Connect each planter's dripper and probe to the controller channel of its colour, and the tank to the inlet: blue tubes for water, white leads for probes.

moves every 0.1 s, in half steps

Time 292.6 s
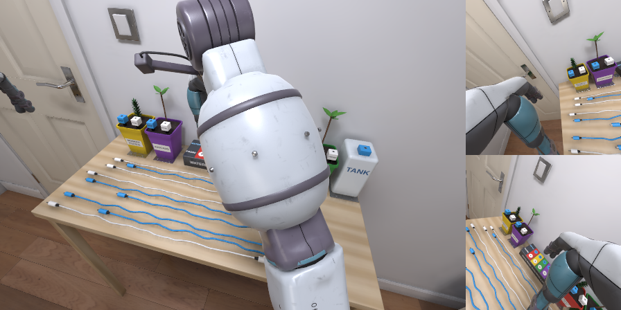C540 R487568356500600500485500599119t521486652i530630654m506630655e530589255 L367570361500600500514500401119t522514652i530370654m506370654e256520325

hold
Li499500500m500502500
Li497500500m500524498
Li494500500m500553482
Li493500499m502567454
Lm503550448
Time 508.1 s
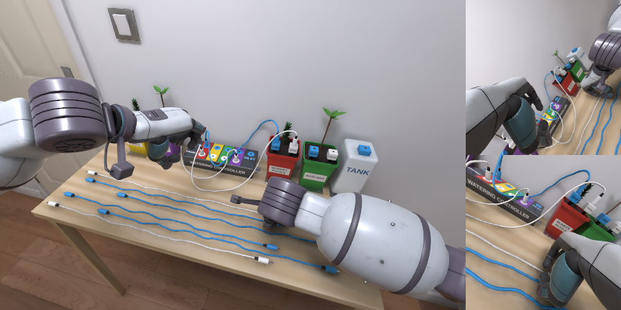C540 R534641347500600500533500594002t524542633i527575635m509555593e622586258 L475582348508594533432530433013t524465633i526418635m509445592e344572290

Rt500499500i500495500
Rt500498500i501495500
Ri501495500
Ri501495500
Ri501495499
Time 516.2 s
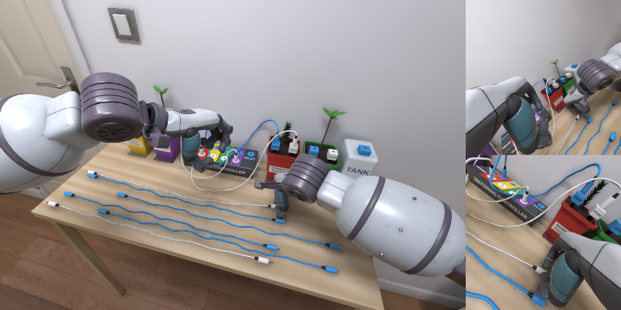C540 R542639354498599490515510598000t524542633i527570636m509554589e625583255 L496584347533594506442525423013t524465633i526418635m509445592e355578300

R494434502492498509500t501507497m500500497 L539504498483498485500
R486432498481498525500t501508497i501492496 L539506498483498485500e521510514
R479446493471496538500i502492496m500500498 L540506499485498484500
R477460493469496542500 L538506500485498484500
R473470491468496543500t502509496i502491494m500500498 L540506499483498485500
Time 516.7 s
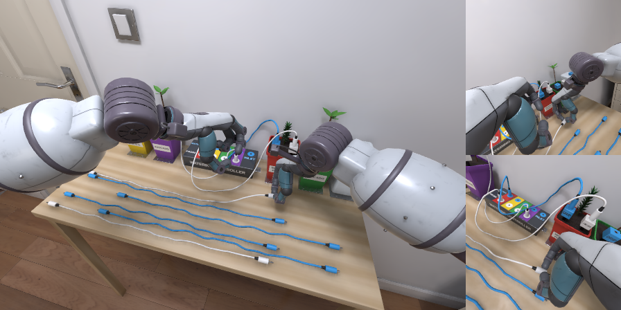C540 R537625352474592471507531595000t524543633i528570636m509554586e625579256 L506585346545589494446521419013t524465633i526418635m509445592e360581303

R471476492468496543500 L540508499482498484500
R473478491469496545500t501510496i501490494 L541514501483498485500
R471480489469496545500e489528509 L540524499486498485500
R471480489468496543500t501511495i502489493m500501498 L536534500489498489500
R471480489469494542500 L527542499494498492500e510524503
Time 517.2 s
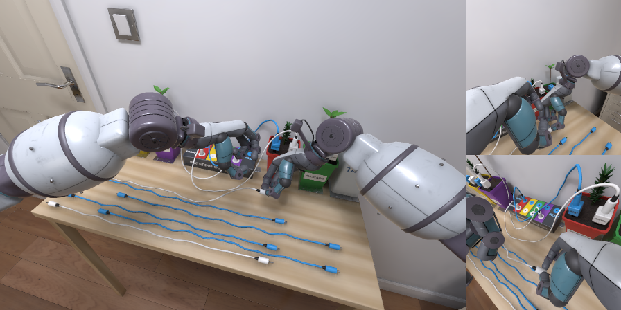C540 R528618349446566447487556582000t524543633i527570636m509555584e622586258 L516590346554582483449516415013t524465633i526418635m509445592e366588306

R473482491471496541500t502512495i503488493 L518546501
R475484491474496535500 L513544500
R482488494481498525500t502513494i503487492m500500499 L510548503
R490496497490498513500 L508562507
Rt501513494i500485491m500500498 L507568509
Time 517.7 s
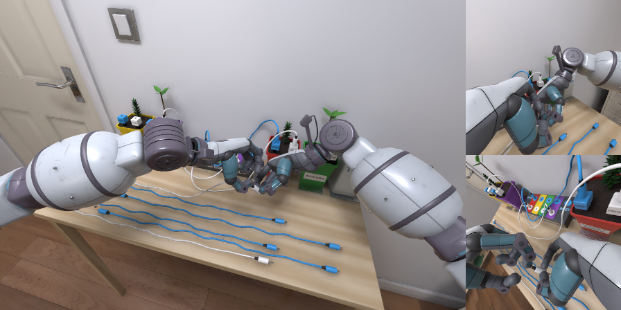C540 R523614347435543437472563572000t525543633i530570636m509555582e618594261 L519604346555582483450517415013t524465633i526418635m509445592e367594306

R500500500 L506560508
Rt502514493i499485490 L504538505e499512496
Rt504516491m500500499 L501516502
L500500500500500500500
hold
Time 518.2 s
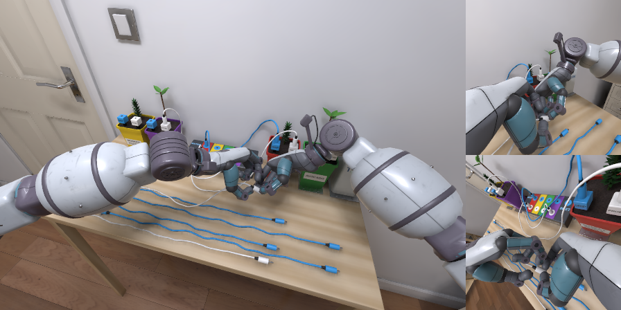C540 R523614346435543437472563572000t524543633i527569636m509555581e618594261 L520610347555582483450516415013t524465633i526418635m509445592e367598305

Rt504517491i504483489m500501499
hold
hold
hold
hold
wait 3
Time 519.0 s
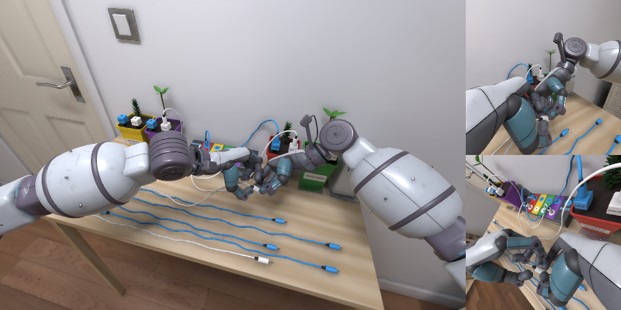C540 R523614346435543437472563572000t524543633i527569636m509556580e618594261 L520610347555582483450516415013t524465633i526418635m509445592e367598305

L503508498503492488500t500499500i500501500
L505516496504484476500t500496500i500504500
L505524494504480469500
L504520495504482469500t500496500i501505500
L505514496502488480500i501505500m500500501
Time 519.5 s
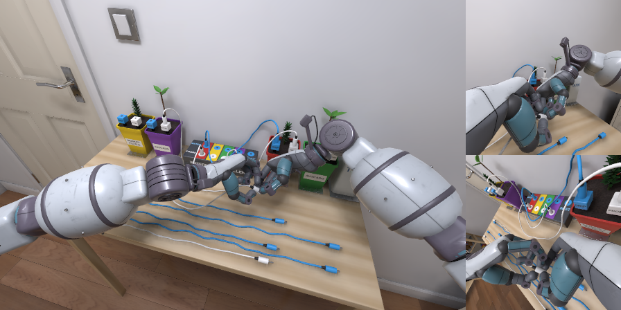C540 R523614346435543437472563572000t524543633i527569636m509556580e618594261 L522613347570571492464526411007t524462633i526422635m509445592e365609299

L503508498501494492500
Lt499498500i500504500
Lt499497500i500504500
Lt500497500i500504500
Lt500501500i500500501
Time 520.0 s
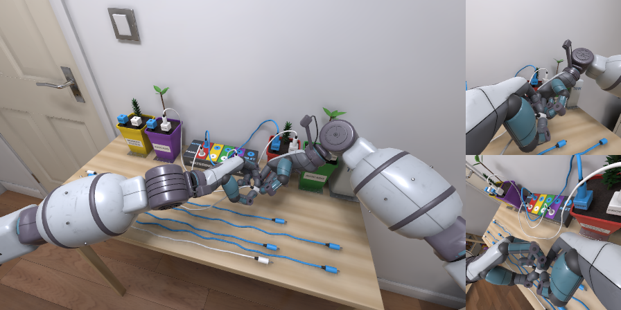C540 R523614346435543437472563572000t524543633i527569636m509556580e618594261 L522613347573568495467528410002t524459634i527428636m509445593e364612298

Lt501492496i501508496m500501498
Lt502483491i503516491m500501496
Lt504476487i505522486
Lt503477488m500500496
Lm500500496
hold
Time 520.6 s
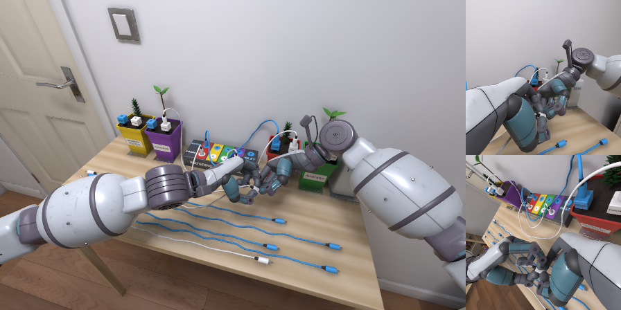C540 R523614346435543437472563572000t524543633i527569636m509556580e618594261 L522613347573568495467528410000t524457632i527429635m509445589e365612298

Rt502509496i502490494m500500499 Lm500500496
R501500502t500501500i500499500m500500499 Lm500500496
R503502500t500499500i500501500m500500501
Rm500500501 Lm500500496
R504504499t500499499i500501499 Lt503480490i504519489
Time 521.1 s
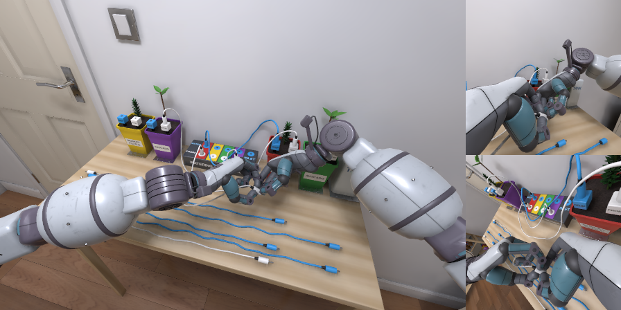C540 R524614346435543437472563572001t524542634i527571637m509556580e618594260 L522614347573568495467528410000t524457632i527429635m509444585e365612298

R509504498t500498500 Lt502484493i503516492m500500496
R519508498t500495500i499505500 Lt502488495i503512494m500500496
R531510501t500493500i499509499m500499505 Lt502489495i502511494
R542510505t500492500i499510499m500498509 Lm500500497
R549506510t500496500m500498509e510494490
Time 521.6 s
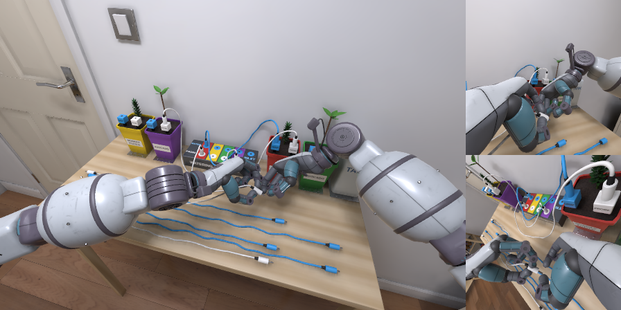C540 R529616347435543437472563572011t524535633i526579635m509555584e620595259 L522614347573568495467528410000t524457633i528429636m509444581e365612298

R541502511t500499500m500500507
R523500507m500500504
Rm500500503
L500500500
hold
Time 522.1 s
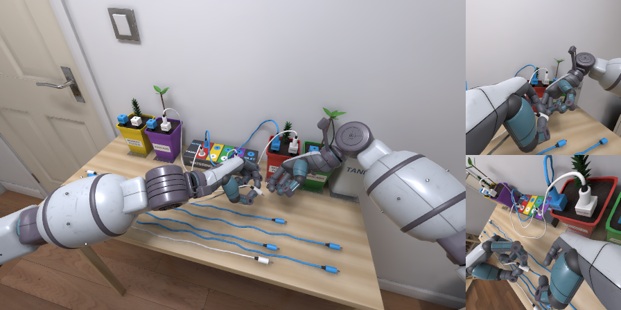C540 R535617348435543437472563572013t524534633i526582635m509554592e621594258 L522614347573568495467528410000t524457633i527429636m509444580e365612298

R502498499502500499500t501499500i500502500 L503498500
R516492488509498493500t500495500i499505500 L521488507506508508500
R532484475520494487500t500492500i499508500 L542476515512516516500
R552476459534492479500t499489502i498510502 L568460523520526525500t502487495i502512494e568432568
R565472450542490472500t497490506i498510506 L585452525525532532500t502485493i502514492e589414578
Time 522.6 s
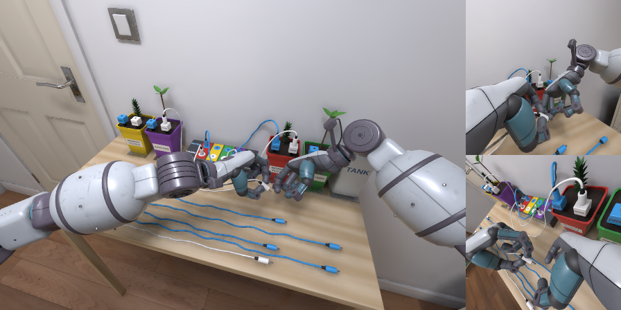C540 R540615344442556441474556579025t524527634i525590636m509554593e626591252 L529610350566575493456531416000t524457633i527429636m509444580e372606305

R571466445545488470500t497494505 L593444529528534536500t502483492i503516490e605402580
R570468443545488470500t499497503 L593446529528534536500t503480490i504519488e612408570
R569470442545488470500t501498502 L593448529528534536500t504478489i505520487e618410560
R569470442546488472500 L593448529527534535500t504476487i504523485e622412549
R569472442545486470500 L594448526528534536500e626414538
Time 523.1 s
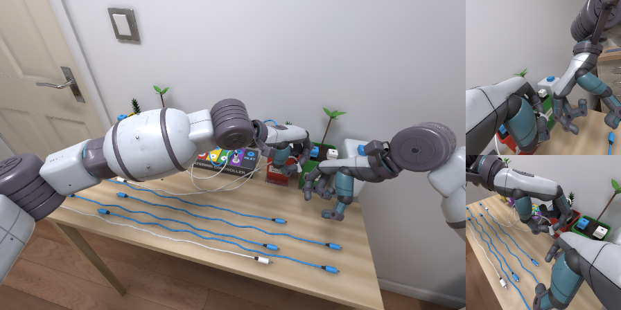C540 R559608331466588467477527594035t523520640i523597641m509554593e641582229 L552598357537593498424529442000t523457633i527429636m509444580e401582322

R570472440545488470500 L592448527530534535500e631418528
R567474440545488470500 L594450526530534535500e639418519
R569476439543488471500 L592456530529534533500e641422509
R567478440543488471500 L592472543527532532500e640436497
R567476443543488471500 L584494562524528527500
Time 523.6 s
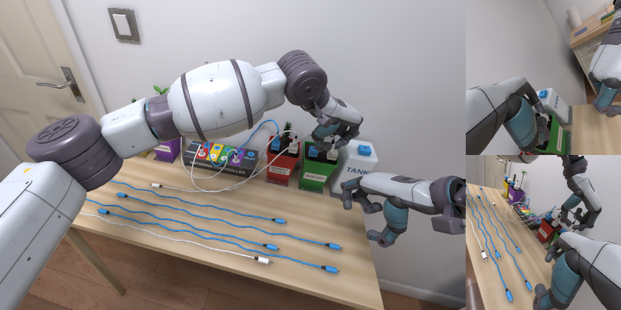C540 R578602317493600503470495595036t523519640i523597641m509554593e651577198 L574587366510599514404513474000t523457633i527429636m509444580e436563326

R556482451537490476500 L559518566515516519500
R542488462526492482500 L530534558508506507500
R521494481515494491500 L507528538503500500500
R506498495 L499514518
R500500500500500500500
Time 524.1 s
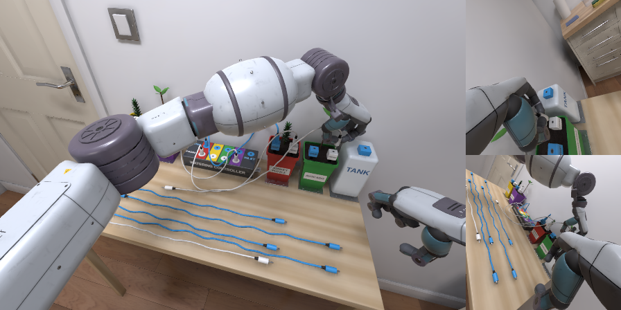C540 R587599310506597524462480590035t523519640i523597641m509554593e652573178 L582592378503598520402507482000t523457633i527429636m509444580e451563324

Lt504479489i505520487m500500498
Lt503483492i504517490m500500497
Lt503487494i503513492
Lt502488495i502512494
Lm500501500
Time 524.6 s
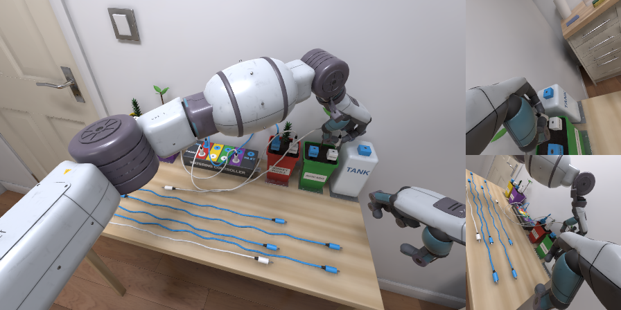C540 R588599310506597523463481591035t523519640i523597641m509554593e652573178 L582592377503598520402507482000t524457633i527429636m509444577e451563324

hold
hold
L499506498505500494500
L498512497509500488500
L495516496509500488500i502513493m500500501
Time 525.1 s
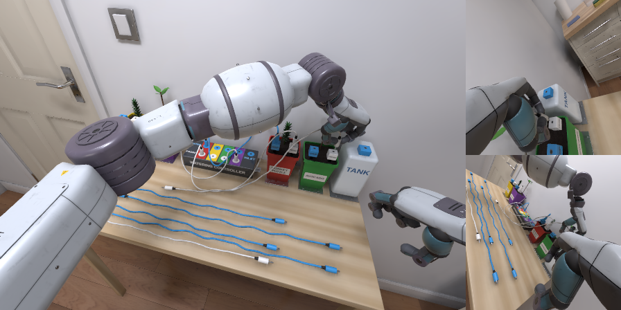C540 R588599310506597523463480591035t523519640i523597641m509554593e652573178 L582593377507597523402511482000t523457633i527429636m509444577e448565325

L496512498i502512493
L500514500
L503514500
L503512500
Lt503485493i503515491e500498500
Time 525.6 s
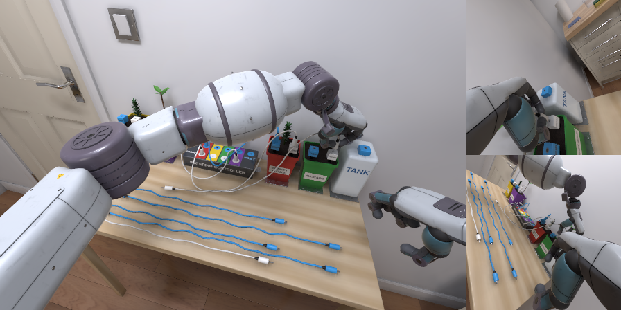C540 R588599310506597523463480591035t523519640i523597641m509554593e652573178 L582595377510596525403514483000t523457633i527429636m509444578e445568325

Lt503482492i503517490
L501504502t504480490i504519488
Lt504478489i504521487
Lt505476487i502523485
L501506502
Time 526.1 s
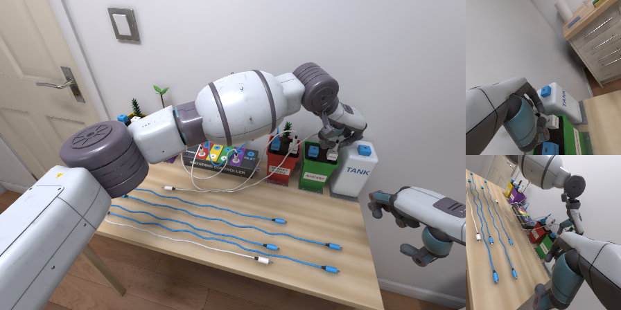C540 R588599310506597523463481591035t523519640i523597641m509554593e652573178 L582596377510596525403514483000t523457633i528429636m509444578e445567325

L501512502
L502518503
L502524503
L502524503
L502530503
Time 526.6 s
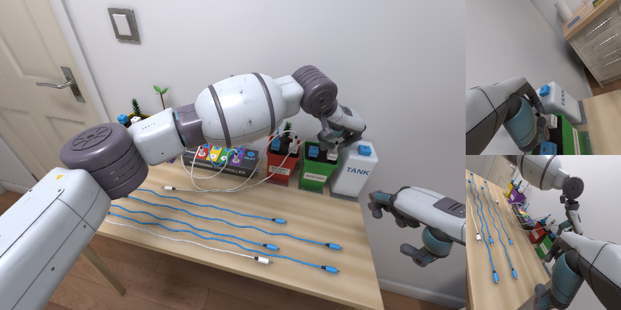C540 R587599310506597524463480591035t523519640i523597641m509554593e652573178 L582597377510596525403515483000t523457633i527429636m509444578e445568326

L502536503
L501534504
L501538504
L502540506
hold
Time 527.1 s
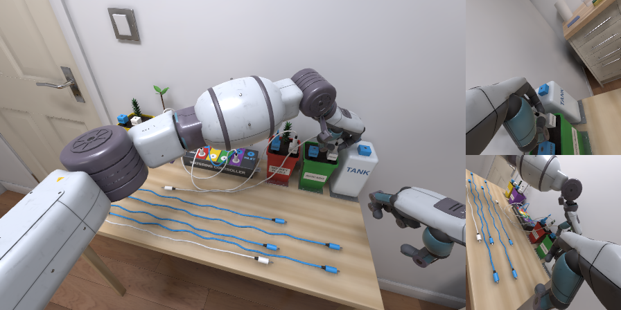C540 R587599309506597524463480591035t523519640i523597641m509554593e652573178 L582599377510596525403515483000t522457632i527429636m509444578e445569326

hold
L502520503
L502504503
L502498503
L501494502e497488500
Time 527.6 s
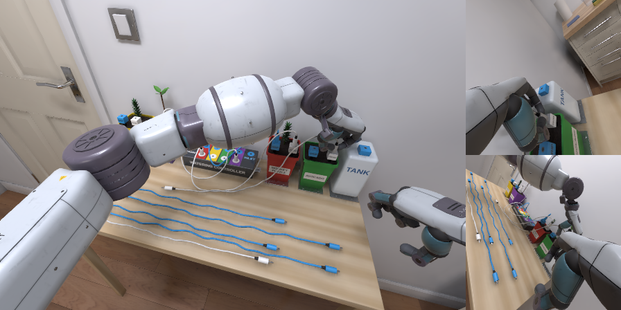C540 R588599310506597523463481591035t523519640i523597641m509554593e652573178 L582598377509597525402514483000t523457633i527429637m509444578e445569326

L501494502
hold
hold
L500500500500500500500
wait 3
R488498507500500503500t500502497i500499498 Lt505475486i505523484
